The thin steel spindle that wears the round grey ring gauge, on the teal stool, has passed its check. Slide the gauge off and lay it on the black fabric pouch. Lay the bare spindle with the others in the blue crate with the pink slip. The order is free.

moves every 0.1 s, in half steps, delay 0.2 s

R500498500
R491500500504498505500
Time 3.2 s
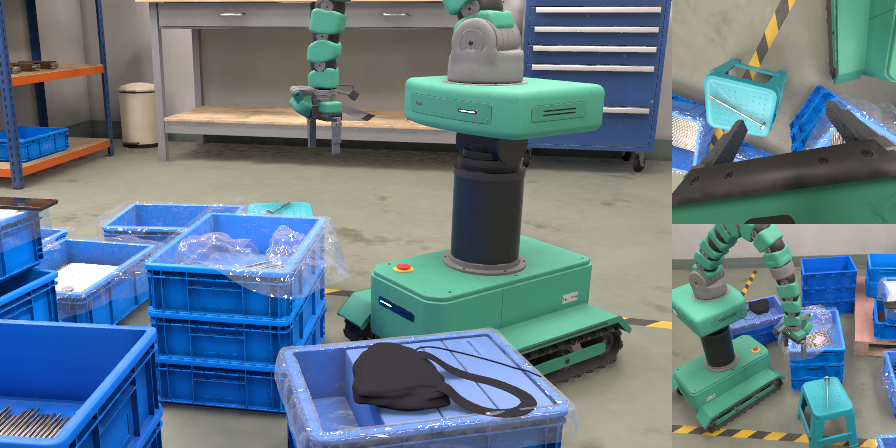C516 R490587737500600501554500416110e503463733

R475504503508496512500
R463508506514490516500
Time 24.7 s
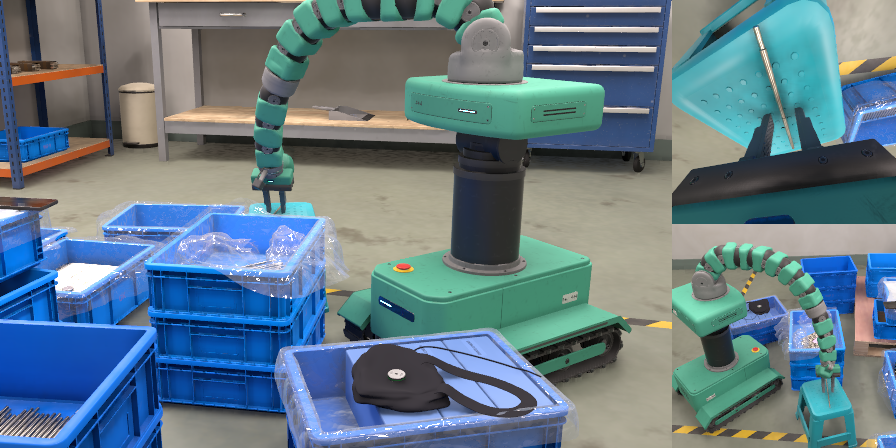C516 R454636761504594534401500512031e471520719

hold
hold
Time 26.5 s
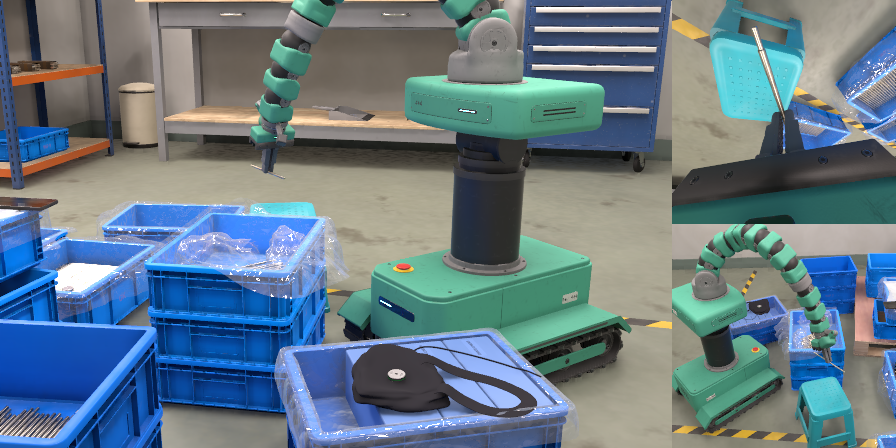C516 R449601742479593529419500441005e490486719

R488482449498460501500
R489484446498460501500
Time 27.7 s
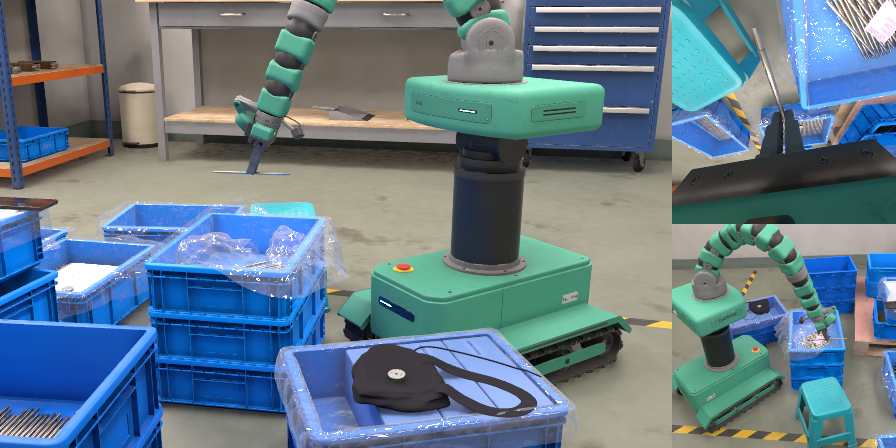C516 R442597707465594503494501400005e488480714

R491498442498462501500
R492496444498460501500
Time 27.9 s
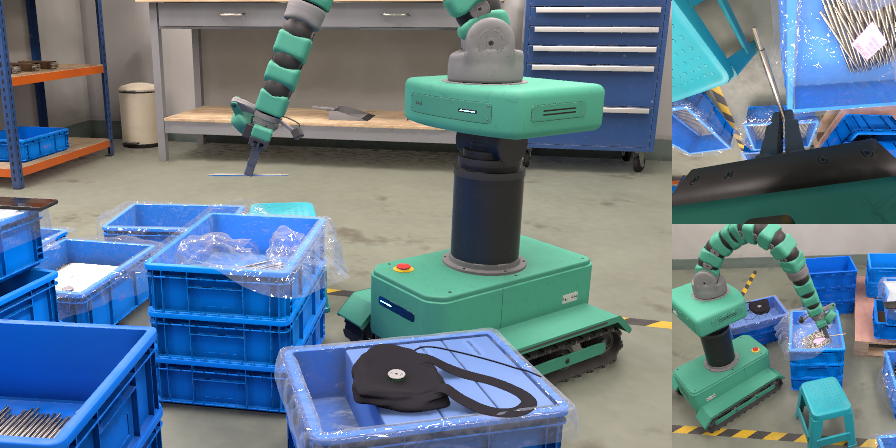C516 R441597700465594498508500400005e486479711

R492498444500460500500
R492498444498462501500
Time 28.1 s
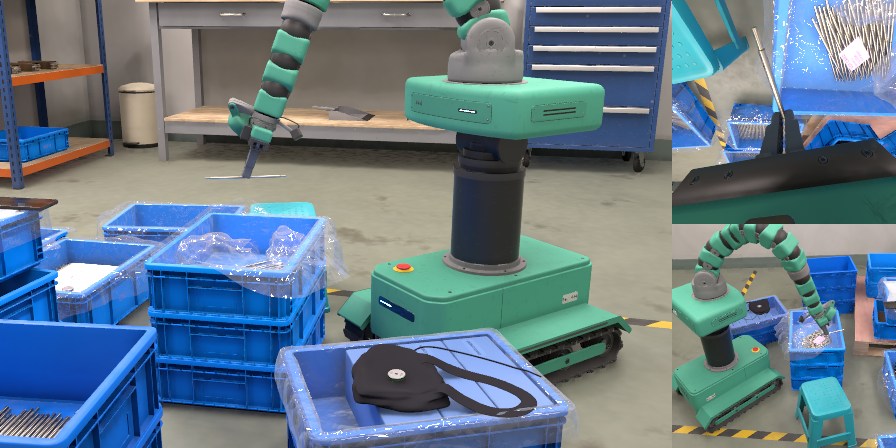C516 R441597694466594492523500403005e484479708

R491500442498462501500
R489512432498464501500
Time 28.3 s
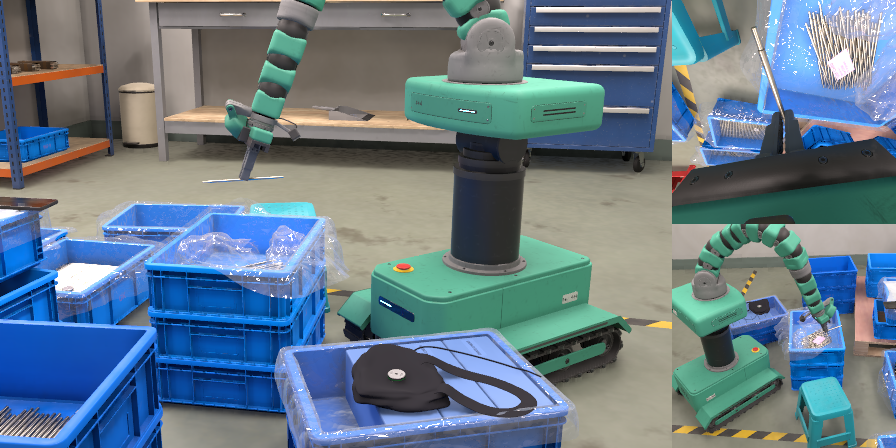C516 R440597688467594488537500407005e481479705

R488528424500468500500
R489558432500480500500
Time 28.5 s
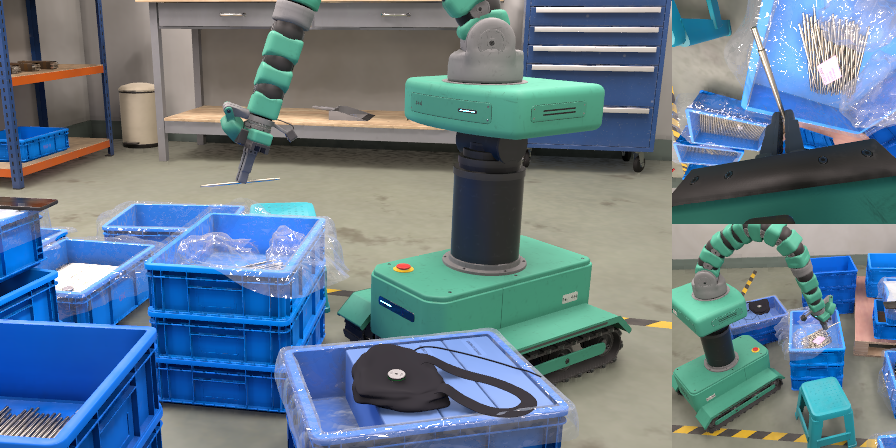C516 R439598681470594483549500413005e478480700

R493584446
R497604470
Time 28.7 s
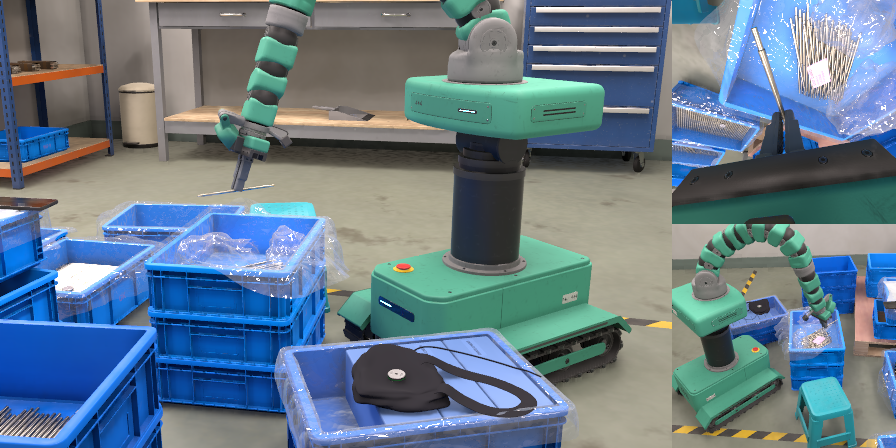C516 R437604673472594480557500418005e474485694

R503606492e507608453
R506604508e505604449
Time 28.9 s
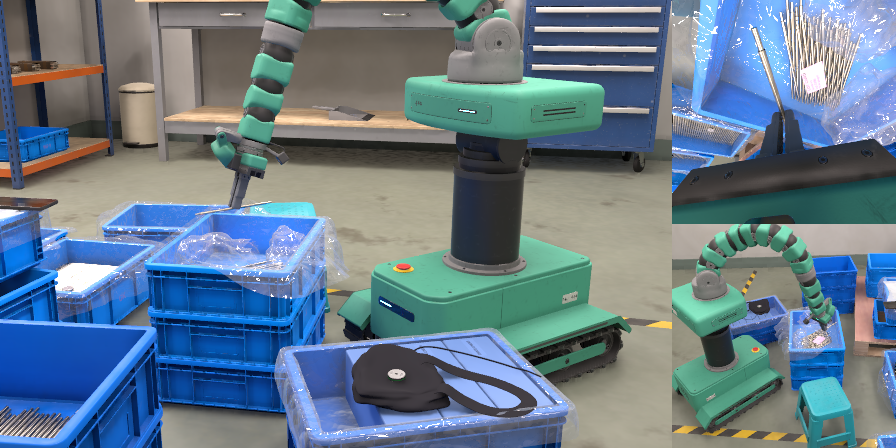C516 R436615669473594479557498418005e473496689

R505598506e500598443
R500584509503502503500e497588444
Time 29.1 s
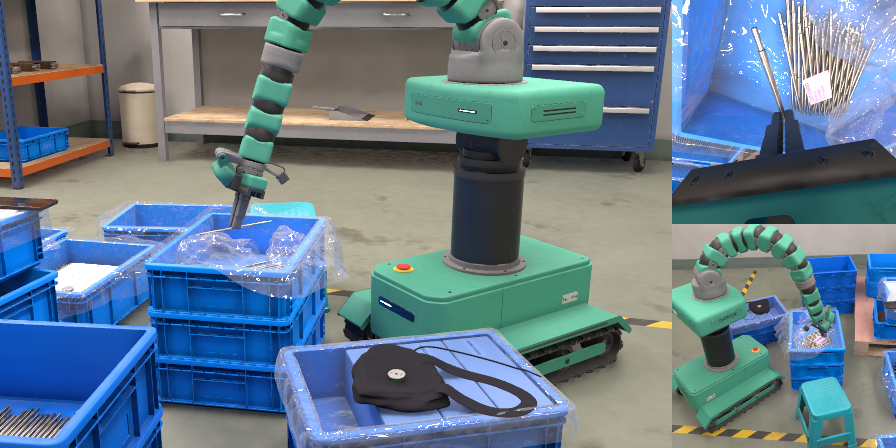C516 R437627669472594479557498418005e473508684

R499572507e500578452
R498552505
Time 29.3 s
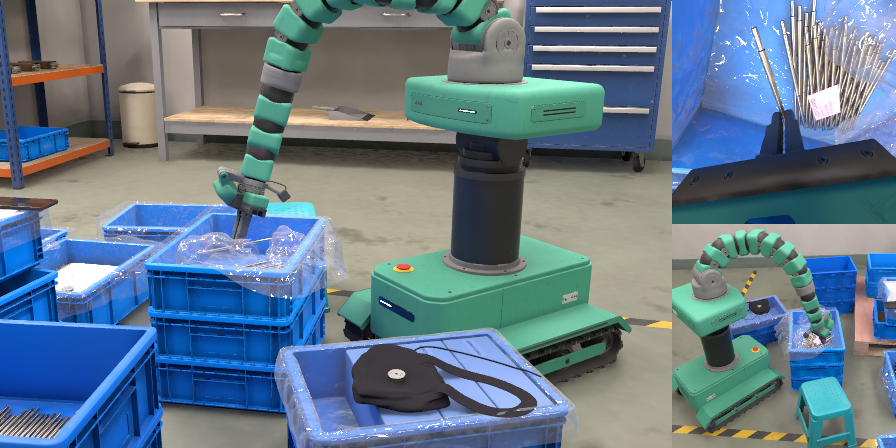C516 R437637669472594479557499418005e472517678

R501534502
R499514503
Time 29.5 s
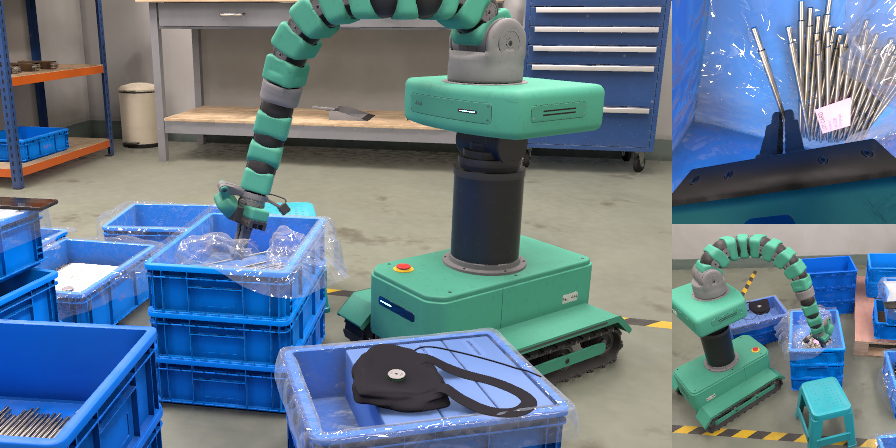C516 R437644669472594479557499418005e472524674

R502506504
hold
